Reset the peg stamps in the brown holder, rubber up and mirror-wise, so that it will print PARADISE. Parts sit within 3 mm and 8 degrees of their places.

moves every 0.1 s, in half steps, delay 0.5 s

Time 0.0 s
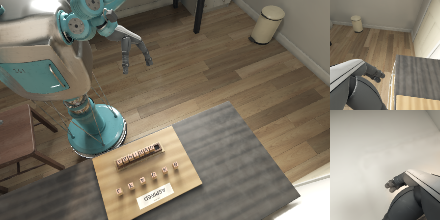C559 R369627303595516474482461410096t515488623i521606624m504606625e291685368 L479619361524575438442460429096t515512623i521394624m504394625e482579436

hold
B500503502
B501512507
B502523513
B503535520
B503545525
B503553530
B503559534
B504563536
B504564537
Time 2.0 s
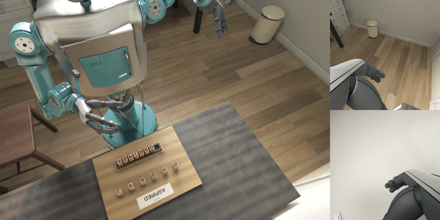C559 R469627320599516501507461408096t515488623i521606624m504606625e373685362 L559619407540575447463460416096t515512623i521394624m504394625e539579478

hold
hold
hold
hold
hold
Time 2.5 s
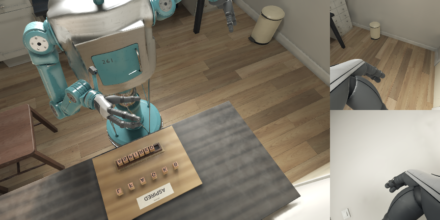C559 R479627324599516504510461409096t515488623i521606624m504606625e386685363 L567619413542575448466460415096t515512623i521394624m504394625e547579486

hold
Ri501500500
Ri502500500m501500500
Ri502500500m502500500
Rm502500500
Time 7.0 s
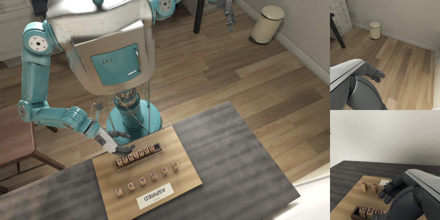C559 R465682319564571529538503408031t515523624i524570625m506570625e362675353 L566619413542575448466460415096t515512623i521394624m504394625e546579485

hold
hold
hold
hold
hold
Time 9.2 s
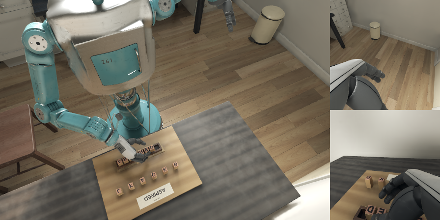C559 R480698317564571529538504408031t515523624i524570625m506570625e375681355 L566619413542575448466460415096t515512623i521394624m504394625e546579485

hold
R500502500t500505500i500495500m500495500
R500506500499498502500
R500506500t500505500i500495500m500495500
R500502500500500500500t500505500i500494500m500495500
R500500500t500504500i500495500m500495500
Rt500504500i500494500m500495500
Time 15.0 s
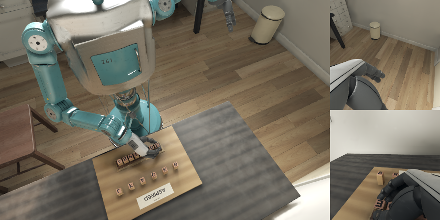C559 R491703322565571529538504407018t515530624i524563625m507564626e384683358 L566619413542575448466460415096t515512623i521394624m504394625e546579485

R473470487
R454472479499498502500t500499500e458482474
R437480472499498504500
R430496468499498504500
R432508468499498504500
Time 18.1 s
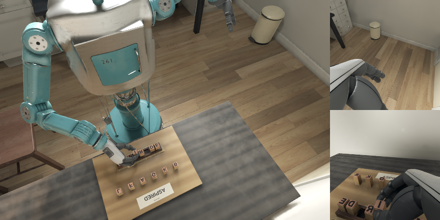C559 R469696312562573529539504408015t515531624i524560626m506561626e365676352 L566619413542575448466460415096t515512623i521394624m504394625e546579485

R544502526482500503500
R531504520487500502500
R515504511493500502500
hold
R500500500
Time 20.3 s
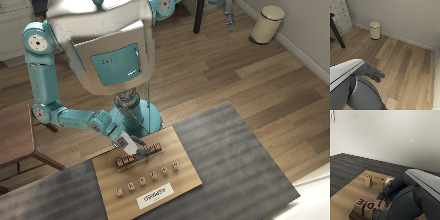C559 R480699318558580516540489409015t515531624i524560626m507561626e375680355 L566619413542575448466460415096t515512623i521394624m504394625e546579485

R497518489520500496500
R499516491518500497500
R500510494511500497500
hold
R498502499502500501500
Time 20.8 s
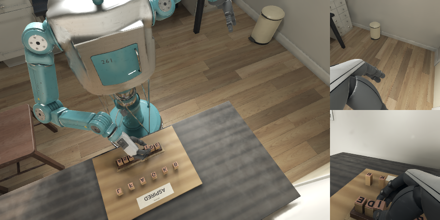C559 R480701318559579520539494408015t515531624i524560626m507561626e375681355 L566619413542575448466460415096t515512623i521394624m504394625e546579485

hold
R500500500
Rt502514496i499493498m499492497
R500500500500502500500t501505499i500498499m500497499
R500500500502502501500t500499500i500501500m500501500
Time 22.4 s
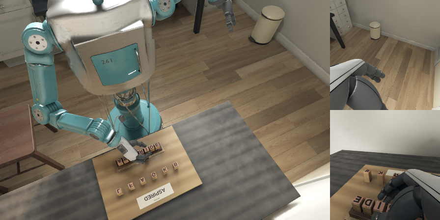C559 R480702317560574529539504408028t515524625i524567626m507568626e375679353 L566619413542575448466460415096t515512623i521394624m504394625e546579485

R425498466497500501500
R427508465m500499500e434464496
R434516469e442466499
R449522476
R465526485
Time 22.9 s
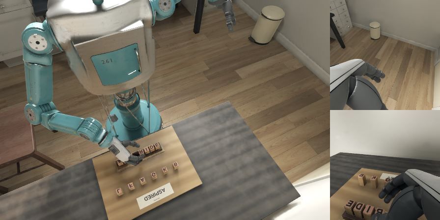C559 R472696313560575528538504408033t515523625i523571626m507571625e368676351 L566619413542575448466460415096t515512623i521394624m504394625e546579485

R483524493
R494518498
hold
hold
hold
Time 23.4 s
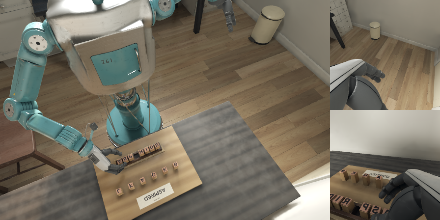C559 R454699305560575527538503408032t515523625i523571626m507570625e353668350 L566619413542575448466460415096t515512623i521394624m504394625e546579485

R500504500t500506500i500494500m500495500
R500508500
Ri500494500m500495500
Rt500505500i500493500m500495500
R500500500499498502500t500504500i500494500m500495500
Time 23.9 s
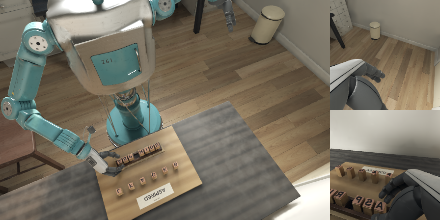C559 R452702304560576527538503408032t515523625i523571626m507570625e351668351 L566619413542575448466460415096t515512623i521394624m504394625e546579485

Rt499505500i500493500m500495500
R500500500500500500500t500504499i500497499m500499499
R500500500t501512497i499495498m499496498
R500494500t502519493i498492496m499493496
R500484500t502519493i498491496
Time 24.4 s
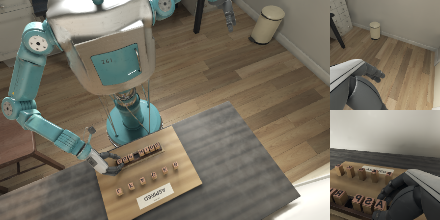C559 R452703304559576528538503408018t516530625i524562626m507563625e351668352 L566619413542575448466460415096t515512623i521394624m504394625e546579485

R500470500t502519493i498489496m500491496
R500460500m500491497
R500452500
R502454501
R508460502497500501500
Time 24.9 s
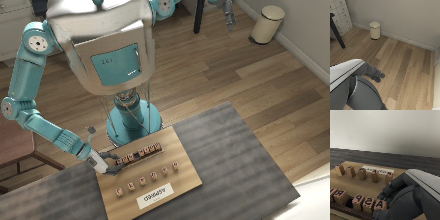C559 R452703305559576528539504408015t516532624i523561626m506562625e351668351 L566619413542575448466460415096t515512623i521394624m504394625e546579485

R517470507496500501500
R534484519491500501500
R550494528487500502500
R561498534482500503500
R561502534482500503500
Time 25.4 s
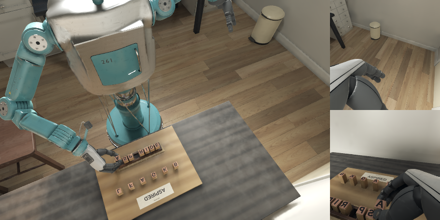C559 R452692305559576527539503408014t516532624i523561626m507562625e350665349 L566619413542575448466460415096t515512623i521394624m504394625e546579485

R548504527486500504500
R532504518491500503500
R516502509
hold
hold
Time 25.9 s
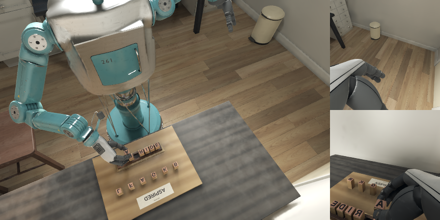C559 R464689310557580519539494408014t516532624i523561625m507562625e358670349 L566619413542575448466460415096t515512623i521394624m504394625e546579485

hold
hold
hold
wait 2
R498510499496500501500
R500520500494500500500
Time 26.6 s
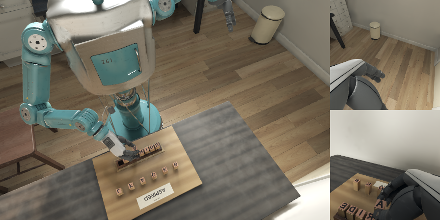C559 R469690314556582514539489408014t516532624i523561625m507562625e366675350 L566619413542575448466460415096t515512623i521394624m504394625e546579485

R500528500
R500532500
R498530499
R498524499
R500516500
R500510500
R500506500
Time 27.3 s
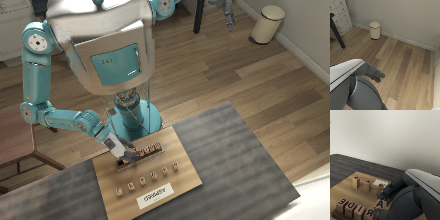C559 R469694313556582512539487409014t516532624i523561625m507562625e365676352 L566619413542575448466460415096t515512623i521394624m504394625e546579485

hold
R501502503
R503504505
R501508503504500499500
R499512497511500497500
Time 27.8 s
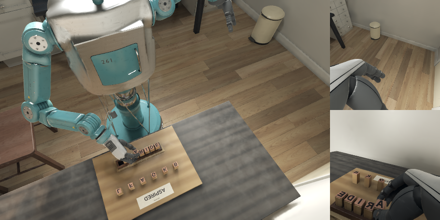C559 R469699313556582512539487409014t516532624i523561625m507562625e365677354 L566619413542575448466460415096t515512623i521394624m504394625e546579485

R497514491518500495500
R497518489522500496500
R497514491518500497500
R497510495511502497500
hold
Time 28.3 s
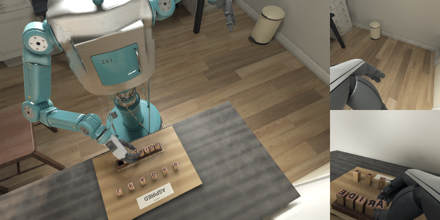C559 R469700314556581514539489408014t516532624i523561626m507562625e365677355 L566619413542575448466460415096t515512623i521394624m504394625e546579485

R501502498502500501500
hold
R500500500
Rt501514496i499492498m499493497
Rt500505499i500497499m500498499
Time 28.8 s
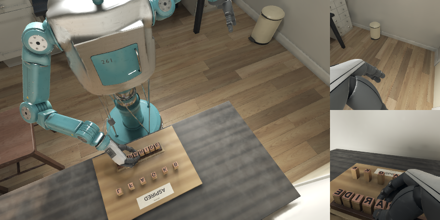C559 R469703312559577525538501407014t516532624i523561626m507562625e364676352 L566619413542575448466460415096t515512623i521394624m504394625e546579485

R500500500502502501500t500499500i500501500m500501500
Rt500499500m500501500
Rt500499500i500502500m500502500
Rt500498500i500502500m500502500
R500496500t500495500i500507500m500506500
R500490500t500493500i500507500m500506500
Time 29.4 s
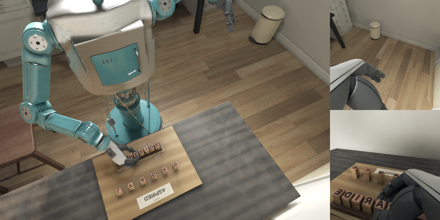C559 R469703312559577525538501408015t516531624i524561626m507562625e364676352 L566619413542575448466460415096t515512623i521394624m504394625e546579485

R500482500t500496500
R496476499e493490487
R493472496
R489474495
R486480491503498499500
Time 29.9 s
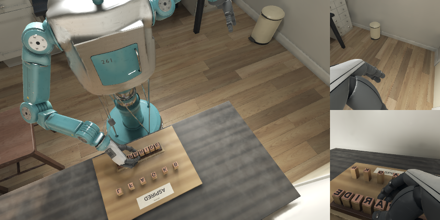C559 R469703312559577525537502407023t515528625i524565626m507566625e365676352 L566619413542575448466460415096t515512623i521394624m504394625e546579485

R482494490
R482510490
R483524493
R489528495
R495524496
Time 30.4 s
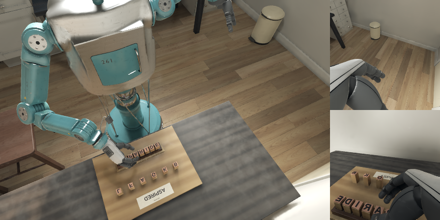C559 R467697311559577525537502407032t515523624i524570626m507570625e363674350 L566619413542575448466460415096t515512623i521394624m504394625e546579485

R498518499
R500510500
hold
hold
hold
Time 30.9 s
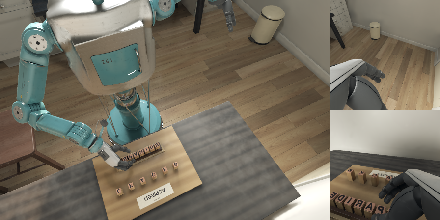C559 R463700309559576527538503408032t515523624i524570626m507570625e360672350 L566619413542575448466460415096t515512623i521394624m504394625e546579485

R501504503t500506500i500494500m500495500
R501508503502498501500
Rt500506500i500493500m500495500
R499502497500500500500t500505500i500493500m500494500
R498500499t500504500i500493500m500495500
R500500500t500499500i500497500m500494500
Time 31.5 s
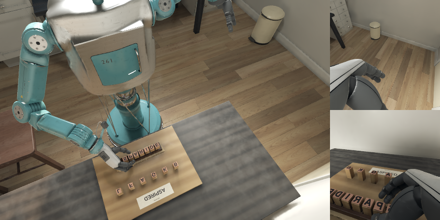C559 R463703309559576527538503408032t515523624i524570626m507570625e360673351 L566619413542575448466460415096t515512623i521394624m504394625e546579485

Rt500505499i500497499m499498499
Rt501513496i499494497m499496497
R500492500t502520493i498491496m499494496
R500482500t502520493m500493496
R500466500i498490497m500492497
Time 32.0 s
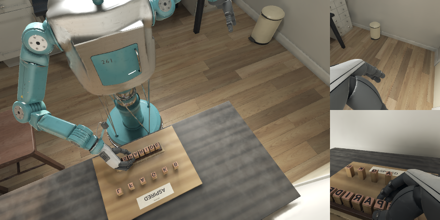C559 R463703310559576527539503408017t515530625i524561626m507563626e360673351 L566619413542575448466460415096t515512623i521394624m504394625e546579485

R500456500
R500452500
R498454499
R490462497496500501500
R479474493491500501500
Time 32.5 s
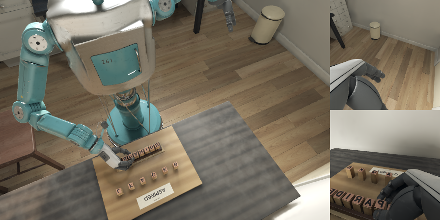C559 R463702309559576527539503408015t515531624i524561625m506562625e360672350 L566619413542575448466460415096t515512623i521394624m504394625e546579485

R466486489484500503500
R458496487480500504500
R462504488482500505500
R471504491486498504500
R485502495
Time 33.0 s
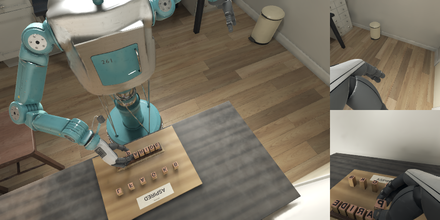C559 R462691309558577526538502408015t516532624i524561626m507562625e359670347 L567619413542575448466460415096t515512623i521394624m504394625e546579485

R494500498498500499500
hold
hold
R499510502497502497500
R497520503495502494500
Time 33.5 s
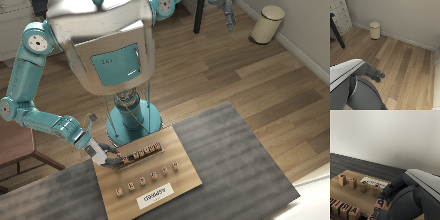C559 R453689306556582515539490408015t516532624i524561626m507562625e351666349 L566619413542575448466460415096t515512623i521394624m504394625e546579485

R497528501497502497500
R498532499
R500530500
R498524499
R498516499
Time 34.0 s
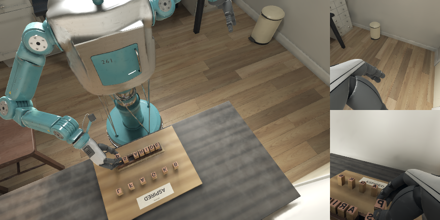C559 R453690306556581513538488408015t516532624i524561626m507562625e350666351 L566619413542575448466460415096t515512623i521394624m504394625e546579485

R500512500
R502506501
R502504501
R501502503e499496497
R501504504
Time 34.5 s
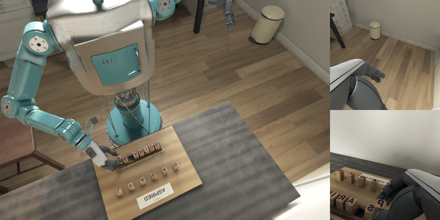C559 R452697306558581512537486408015t516532624i524561626m507562625e349669354 L566619413542575448466460415096t515512623i521394624m504394625e546579485

R499508502505500497500
R499512497512500495500
R497516491518500495500
R497518489522500496500
R499516491520500498500
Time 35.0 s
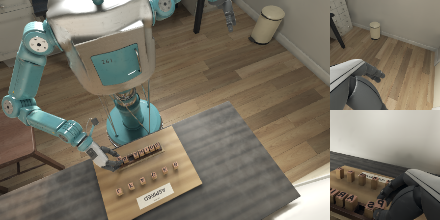C559 R452699306558581512538487408015t516532624i524561626m507562625e349669354 L566619413542575448466460415096t515512623i521394624m504394625e546579485

R499508496511500497500
R499504497504500499500
hold
hold
hold
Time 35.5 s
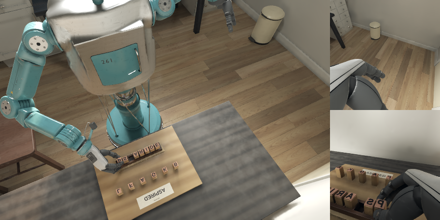C559 R452702305560577521537496407014t515532624i524561626m507562625e349667352 L566619413542575448466460415096t515512623i521394624m504394625e546579485

R500500500502502501500t501509497i499494498m500496498
Rt501500500i500499500m500499500
Rt500499500i500501500m500501500
R500498500t500499500i500502500m500502500
Rt500499500i500503500m500503500
R500496500t500498500i500503500m500503500
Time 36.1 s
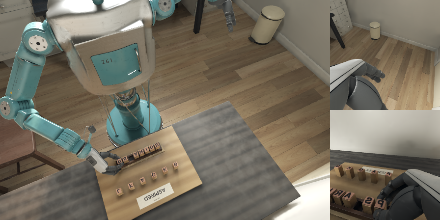C559 R452704305561575525537501407014t515532624i524561626m507562625e350667351 L566619413542575448466460415096t515512623i521394624m504394625e546579485

R500490500t500493500i500508500m500506500
R502484501t500495500
R513476506
R527470513t500499500i500501499
R548472521502498501500
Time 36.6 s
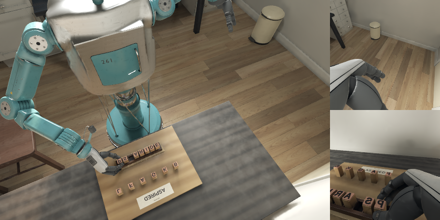C559 R452703305561575525536502407019t515529624i524563626m507564625e350667351 L566619413542575448466460415096t515512623i521394624m504394625e546579485

R564482528503498499500
R572496531503498499500
R570510530
R557522524
R540528519500498500500
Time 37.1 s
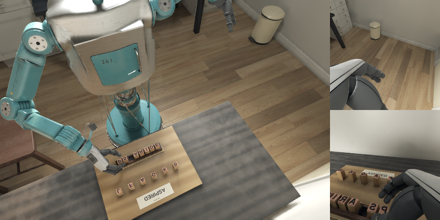C559 R455698306561575525536502407031t515524624i524571626m507570625e351667350 L566619413542575448466460415096t515512623i521394624m504394625e546579485

R520526510
R507520504
hold
hold
hold
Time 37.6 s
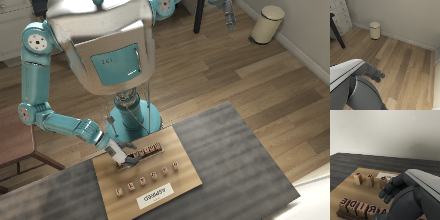C559 R472698313561575527538503407031t515524624i524570625m507570625e366675350 L567619413542575448466460415096t515512623i521394624m504394625e546579485

R500504500t500505500i500496500m499495500
R500508500
Rm500495500
Rt500504500i500496500m500495500
R500500500503502499500t500504500m500495500
